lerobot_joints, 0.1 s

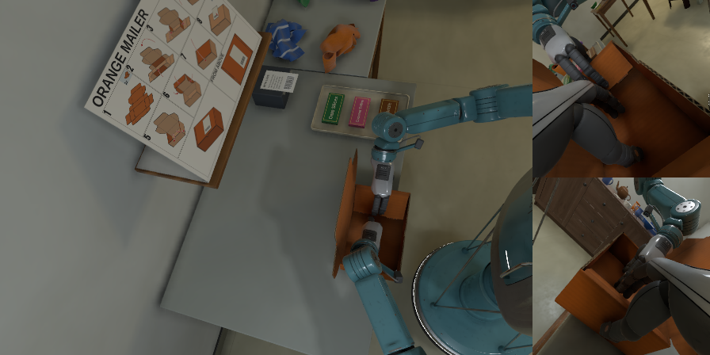R joints 32 26 -33 96 75 -77 -58, 428 -87 826, 0 17 -99, -2 98 17, 54, tips 15 13 124, 21 81 125, 4 82 126. L joints 51 28 -66 92 72 -59 -39, 432 35 797, 1 0 -100, -3 100 0, 62, tips 15 -10 124, 21 -86 126, 4 -88 125. Torso joints 304. Base. Camera 437 335 1906, 28 -35 -89, -94 -28 -18
{"right_j1.pos": 32.1, "right_j2.pos": 26.3, "right_j3.pos": -32.9, "right_j4.pos": 96.3, "right_j5.pos": 74.7, "right_j6.pos": -76.6, "right_j7.pos": -58.0, "right_grip.pos": 56, "right_thumb_x.pos": 15.1, "right_thumb_y.pos": 12.6, "right_thumb_z.pos": 124.4, "right_index_x.pos": 20.9, "right_index_y.pos": 80.7, "right_index_z.pos": 125.2, "right_middle_x.pos": 4.1, "right_middle_y.pos": 81.5, "right_middle_z.pos": 125.7, "left_j1.pos": 51.3, "left_j2.pos": 27.7, "left_j3.pos": -65.9, "left_j4.pos": 92.3, "left_j5.pos": 72.4, "left_j6.pos": -59.4, "left_j7.pos": -39.0, "left_grip.pos": 65, "left_thumb_x.pos": 15.0, "left_thumb_y.pos": -9.9, "left_thumb_z.pos": 124.4, "left_index_x.pos": 21.0, "left_index_y.pos": -86.4, "left_index_z.pos": 125.5, "left_middle_x.pos": 3.9, "left_middle_y.pos": -88.1, "left_middle_z.pos": 125.0, "t1.pos": 303.6, "forward.pos": 0.0, "left.pos": 0.0, "turn_left.pos": 0.0}

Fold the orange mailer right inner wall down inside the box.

{"right_j1.pos": 35.0, "right_j2.pos": 25.6, "right_j3.pos": -37.4, "right_j4.pos": 97.2, "right_j5.pos": 67.8, "right_j6.pos": -79.3, "right_j7.pos": -52.2, "right_grip.pos": 45, "right_thumb_x.pos": 15.1, "right_thumb_y.pos": 19.6, "right_thumb_z.pos": 123.4, "right_index_x.pos": 20.9, "right_index_y.pos": 75.7, "right_index_z.pos": 125.2, "right_middle_x.pos": 4.1, "right_middle_y.pos": 79.2, "right_middle_z.pos": 124.8, "left_j1.pos": 50.7, "left_j2.pos": 27.8, "left_j3.pos": -66.0, "left_j4.pos": 91.6, "left_j5.pos": 72.6, "left_j6.pos": -59.0, "left_j7.pos": -40.0, "left_grip.pos": 71, "left_thumb_x.pos": 15.0, "left_thumb_y.pos": -5.2, "left_thumb_z.pos": 124.5, "left_index_x.pos": 21.1, "left_index_y.pos": -88.2, "left_index_z.pos": 125.5, "left_middle_x.pos": 3.8, "left_middle_y.pos": -88.8, "left_middle_z.pos": 125.2, "t1.pos": 303.2, "forward.pos": -0.1, "left.pos": 0.0, "turn_left.pos": 0.0}
